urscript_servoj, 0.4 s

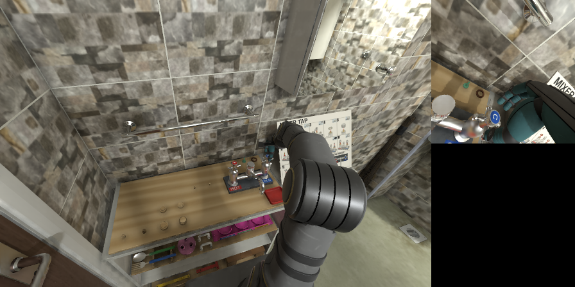R joints 41 11 10 104 10 30 -18, 482 -229 173, 0 0 -100, 93 -36 0, 44, tips 12 11 105, 21 67 106, 5 68 105. Torso joints 424. Camera 22 135 668, 75 -21 -63, -27 -96 0
servoj([0.7210, 0.1847, 0.1692, 1.8093, 0.1737, 0.5211, -0.3173])
rq_move(116)
set_thumb([0.012, 0.011, 0.105])
set_index([0.021, 0.067, 0.106])
set_middle([0.005, 0.068, 0.105])
set_torso([0.424])

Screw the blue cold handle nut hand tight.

servoj([0.8822, 0.0969, 0.2215, 1.7894, 0.4757, 0.7569, -0.8574])
rq_move(110)
set_thumb([0.013, 0.009, 0.105])
set_index([0.021, 0.069, 0.106])
